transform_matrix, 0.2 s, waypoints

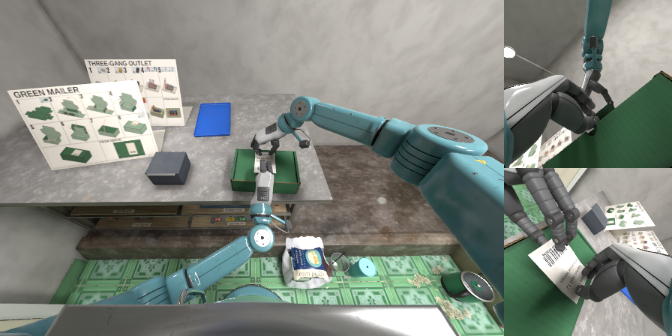R 586 -50 940, 18 -2 -98, 6 100 -1, 25, tips 15 26 124, 21 65 125, 4 67 125. L 494 -46 949, 93 -4 -37, -37 1 -93, 16, tips 15 -29 124, 21 -60 125, 4 -60 125. Base. Head 0 50. Camera 132 0 1392, 64 0 -77, 0 -100 0
right matrix: -0.982 0.062 0.176 0.586 0.060 0.998 -0.017 -0.050 -0.176 -0.007 -0.984 0.940; gripper: 0.025; thumb: 0.015 0.026 0.124; index: 0.021 0.065 0.125; middle: 0.004 0.067 0.125
left matrix: -0.045 -0.371 0.928 0.494 -0.999 0.015 -0.042 -0.046 0.002 -0.929 -0.371 0.949; gripper: 0.016; thumb: 0.015 -0.029 0.124; index: 0.021 -0.060 0.125; middle: 0.004 -0.060 0.125
base: 0.000 0.000 0.000
head: 0.000 0.879

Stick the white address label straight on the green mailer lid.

right matrix: -0.983 0.062 0.172 0.585 0.057 0.998 -0.030 -0.052 -0.174 -0.020 -0.985 0.932; gripper: 0.028; thumb: 0.016 0.026 0.124; index: 0.021 0.071 0.126
left matrix: -0.045 -0.372 0.927 0.494 -0.999 0.015 -0.043 -0.046 0.002 -0.928 -0.372 0.949; gripper: 0.020; thumb: 0.015 -0.025 0.125
